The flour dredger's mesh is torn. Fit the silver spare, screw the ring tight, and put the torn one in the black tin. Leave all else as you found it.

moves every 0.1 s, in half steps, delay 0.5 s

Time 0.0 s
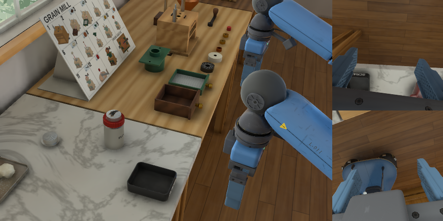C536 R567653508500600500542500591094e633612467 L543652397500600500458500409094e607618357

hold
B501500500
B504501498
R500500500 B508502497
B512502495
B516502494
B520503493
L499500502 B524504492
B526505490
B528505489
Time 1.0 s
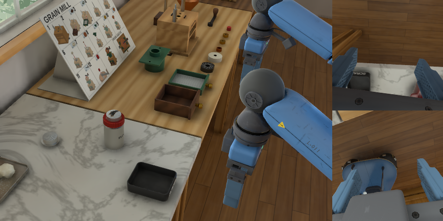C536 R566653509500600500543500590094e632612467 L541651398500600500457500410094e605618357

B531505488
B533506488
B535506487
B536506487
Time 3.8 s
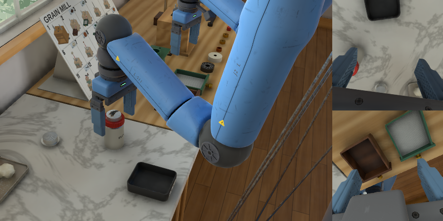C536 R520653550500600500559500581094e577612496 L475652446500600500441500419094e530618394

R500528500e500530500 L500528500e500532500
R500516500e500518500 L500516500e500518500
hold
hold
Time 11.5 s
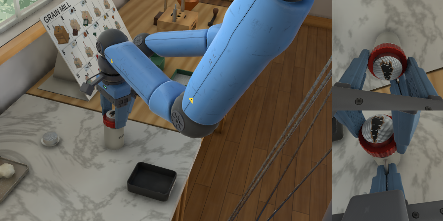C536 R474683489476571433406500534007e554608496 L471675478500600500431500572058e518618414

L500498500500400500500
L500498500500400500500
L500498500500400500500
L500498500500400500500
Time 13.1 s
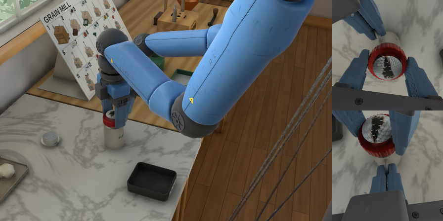C536 R474683488475571434406500535007e554608496 L471675478500600500565500424058e518618414

L500500500500444500508
L500500500500480500500
hold
hold
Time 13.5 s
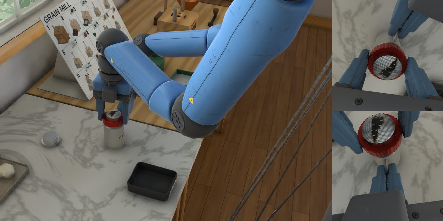C536 R474683488476571434406500534007e554608496 L471674478500600500600500492058e518618414

hold
L501498498500508500500
L501498498500544500500
L500500500500584500500
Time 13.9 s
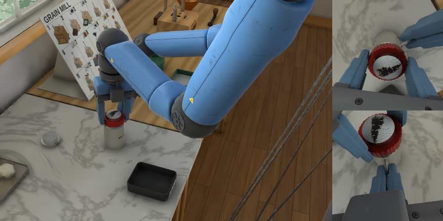C536 R474683488476570433406500534007e554608496 L471674478500600500593500536058e518618414

L500500500500600500500
L500500500500602500500
L500500500500602500500
L500498500500602500500
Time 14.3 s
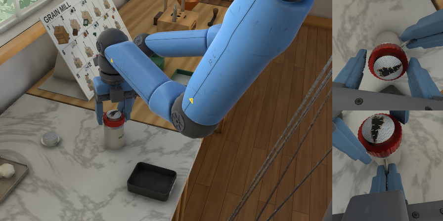C536 R475683488476570433406500534007e554608496 L471674478500600500594500534066e518618414

L500498500500602500500
L500500500500602500500
L501500498500602500500
L503500499500602500500
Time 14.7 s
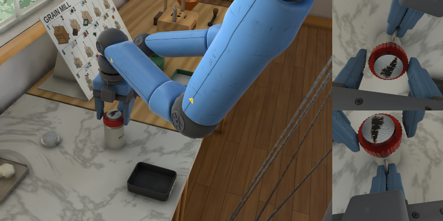C536 R475683488476570433406500534007e554608496 L470674478500600500594500465066e518618414

L502500501500602500500
L500500500500604500500
L500498500500604500500
L500498500500602500500
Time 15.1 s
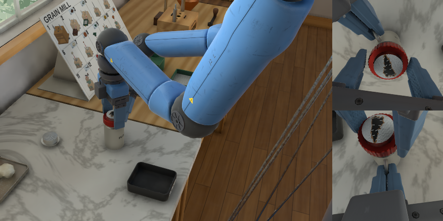C536 R475683488476570433406500534007e554608496 L470674478500600500541500409066e518618414

L500498500500602500500
L500500500500602500500
L500500500500602500500
L500500500500594500500
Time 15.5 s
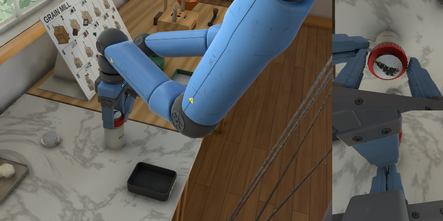C536 R475683488476570433406500534007e554608496 L471674478500600500464500407066e518618414

L500500500500558500500
L500498500500520500500
hold
L501500498502500501478
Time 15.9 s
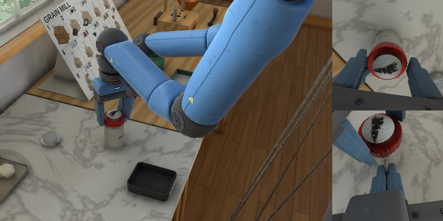C536 R475683489476570433406500534007e554608496 L471674478500600500408500460066e518618414

L501500498
hold
hold
hold
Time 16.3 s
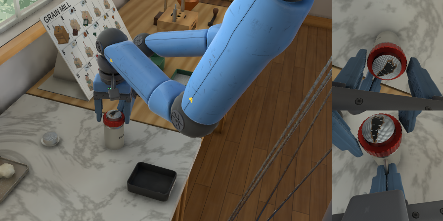C536 R475683489476570433406500534007e554608496 L471674478501600500400501505066e518618414

hold
L500500500499492502500
L500500500500456500500
L500500500500418500500
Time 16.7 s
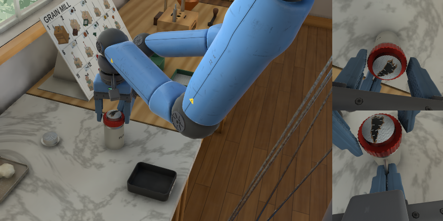C536 R474683489476571433406500534007e554608496 L471674478500600500400500505059e518618413

L500500500500400500500
L500500500500398500500
L500500500500398500500
L500500500500398500500
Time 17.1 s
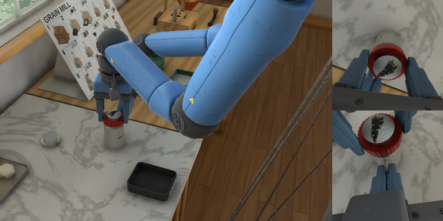C536 R474683489476570433406500534007e554608496 L471674478500600500400500502058e518618413

L498500499500398500500
L498500499500398500500
L498500499500396500500
L498500499500396500500
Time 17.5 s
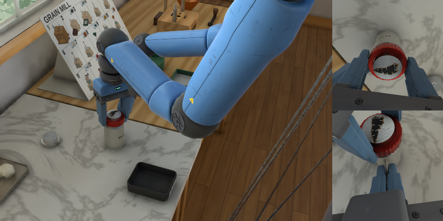C536 R474683489476571433406500534007e554608496 L471674478500600500422500437058e518618414

L498500499500398500500
L498500499500398500500
L498500499500396500500
L498500499500398500500
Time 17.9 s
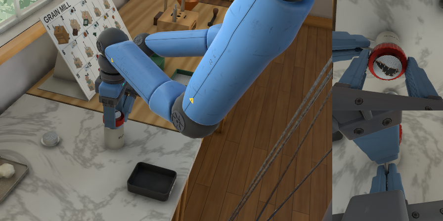C536 R474683489476571434406500535007e554608496 L471674478500600500489500401058e518618414

L498500499500398500500
L498500499500398500500
L499500497500398500500
L499500497500404500500
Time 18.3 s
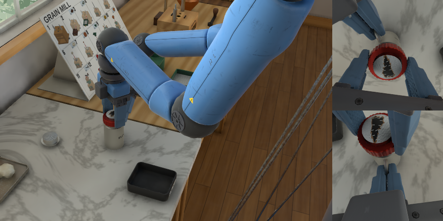C536 R474683489476571434406500534007e554608496 L471674478500600500563500423058e518618414

L501500498500440500500
hold
hold
L498500499500500500500
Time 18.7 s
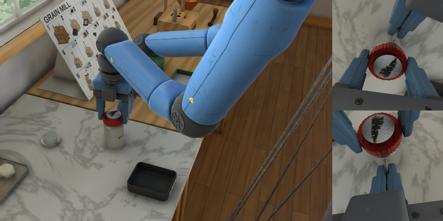C536 R474683489476571434406500534007e554608496 L471674478500600500600500490058e518618414

L498500499500500500510
L498500499500500500508
hold
hold
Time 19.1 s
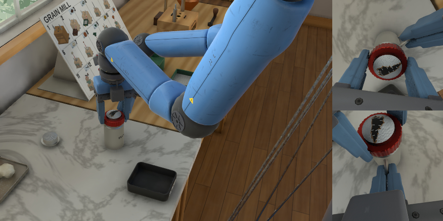C536 R474683488476571433406500534007e554608496 L471674478500600500593500536058e518618414

L502498501500508500500
L503498499500544500500
L500500500500582500500
L500500500500598500500
L500498500500602500500
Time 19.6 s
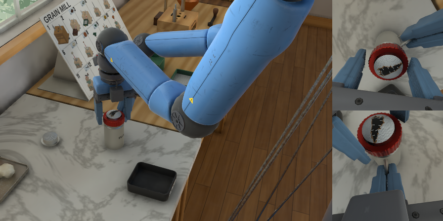C536 R475683488476570433406500534007e554608496 L470674478500600500593500536068e518618414

L500500500500604500500
L500500500500602500500
L500498500500602500500
L500498500500602500500
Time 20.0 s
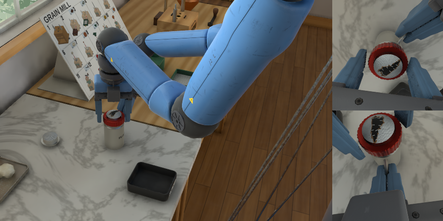C536 R475683488476570433406500534007e554608496 L471674478500600500600500503066e518618414

L500500500500602500500
L501500498500602500500
L501500498500602500500
L502500501500602500500
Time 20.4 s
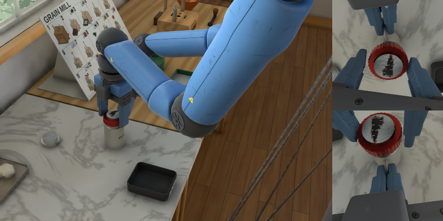C536 R475683489476570433406500534007e554608496 L470674478500600500573500432066e518618414

L502500501500602500500
L500498500500604500500
L500498500500602500500
L500500500500602500500
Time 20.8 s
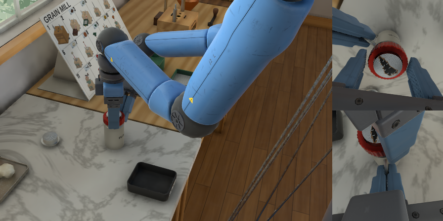C536 R475683489476570433406500534007e554608496 L470674478500600500503500400066e518618414

L501500498500602500500
L501500498500596500500
L500500500500558500500
L500500500500520500500
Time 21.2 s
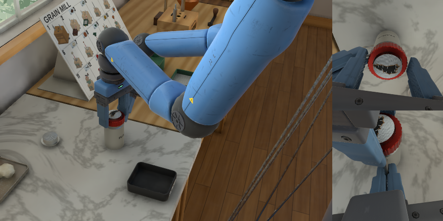C536 R475683489476570433406500534007e554608496 L471674478500600500431500428066e518618414

hold
L500498500500500500478
hold
hold
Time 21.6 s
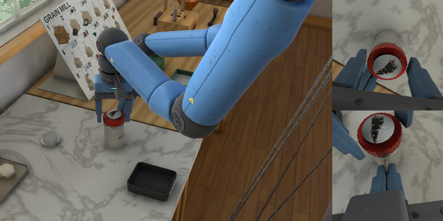C536 R475683489476570433406500534007e554608496 L471674478500600500400500496066e518618414

hold
hold
hold
L500500500499492502500
L500500500499456502500
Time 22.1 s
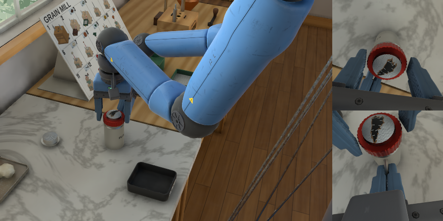C536 R475683489476570433406500534007e554608496 L471674478500600500400500505066e518618414

L500500500500416500500
L500500500500400500500
L500500500500398500500
L500500500500398500500
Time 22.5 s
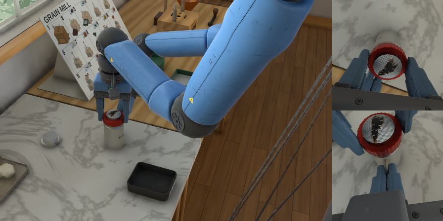C536 R474683489476571433406500534007e554608496 L471674478500600500400500505058e518618414

L500500500500398500500
L500500500500398500500
L500500500500398500500
L500500500500398500500
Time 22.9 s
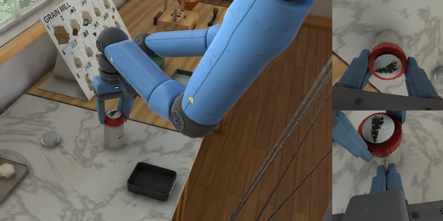C536 R474683489475570433406500534007e554608496 L471674478500600500412500453058e518618414

L500500500500398500500
L500500500500396500500
L500500500500398500500
L500500500500398500500
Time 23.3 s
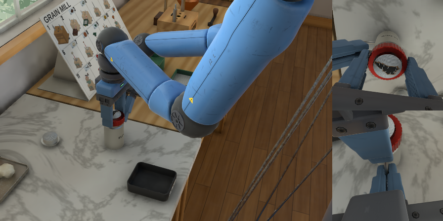C536 R474683489475570433406500534007e554608496 L471674478500600500470500404058e518618414

L500500500500398500500
L500500500500398500500
L500500500500398500500
L501498498500396500500
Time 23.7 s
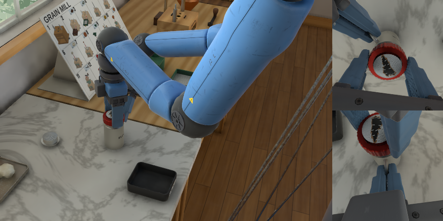C536 R474683489475570433406500535007e554608496 L471674478500600500547500412058e518618414

L501498498500404500500
L500494500500442500500
L500492500500480500500
L500494500
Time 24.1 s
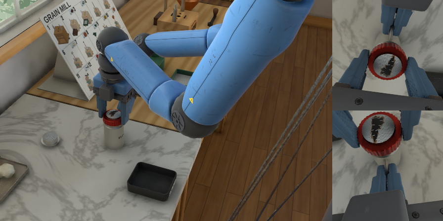C536 R474683489475570433406500535007e554608496 L471674478500600500596500471058e518618414

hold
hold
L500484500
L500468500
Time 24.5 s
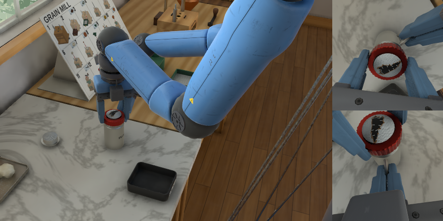C536 R475683488476570433406500534007e554608496 L471673478500600500594500534058e518618414

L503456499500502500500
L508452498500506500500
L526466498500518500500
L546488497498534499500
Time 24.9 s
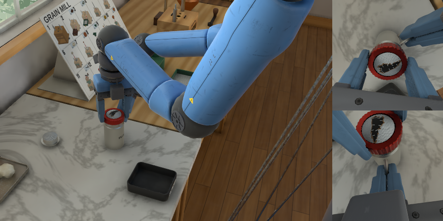C536 R475683488476570433406500534007e554608496 L471672478500600500593500536058e518618414

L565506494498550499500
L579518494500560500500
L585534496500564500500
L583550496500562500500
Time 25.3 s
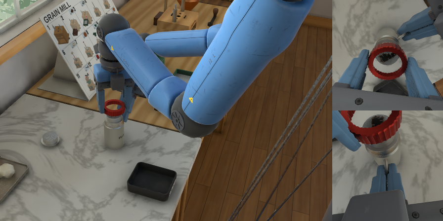C536 R475683488476570433406500534007e554608496 L471664478500600501594500534059e518618414

L567570495501550498500
L549584495501536498500
L527584496500520500500
L510578500
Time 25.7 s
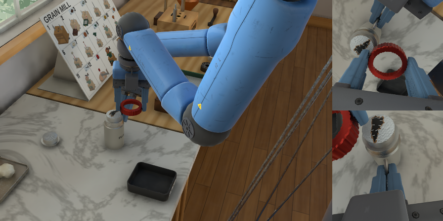C536 R475683489476570433406500534007e554608496 L485664477500600500600500499058e525621409

L502560501
L500540500
L500526500
L500518500501500498511
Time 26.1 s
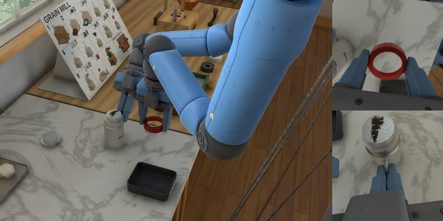C536 R475683489476571433406500534007e554608496 L500679476500600500592500461058e531623403

L500510500
hold
hold
hold
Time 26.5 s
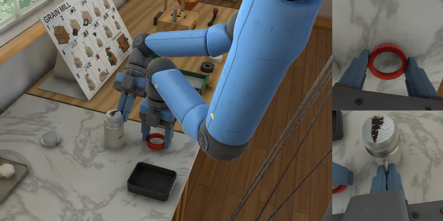C536 R475683489476570433406500534007e554608496 L501693476500600500591500458058e531623403

hold
L500484500
L500466500
L501446498
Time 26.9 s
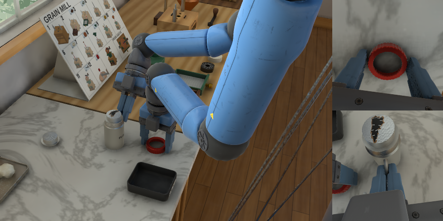C536 R475683489476571433406500534007e554608496 L501695476500600500591500458069e531623404

L498432499
L493416500
L483408500
L459416503
